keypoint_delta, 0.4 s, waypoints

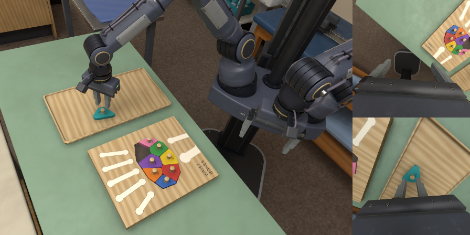R -145 712 633, 1 100 1, -94 0 35, 26. L 327 548 414, 0 100 0, -94 0 35, 110. Base. Camera 787, 12 76 64, 99 -16 0

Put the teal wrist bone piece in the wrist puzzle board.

R497505503500500500500500499 L500500500 B500500500
